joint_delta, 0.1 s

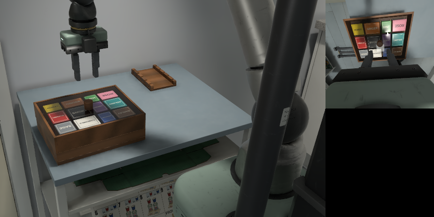R joints -11 24 30 97 -13 61 43, 464 284 197, 0 0 -100, 4 -100 0, 40. Torso joints 476. Base. Camera -416 553 620, 75 -44 -50, -48 -88 4

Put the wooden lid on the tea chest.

done
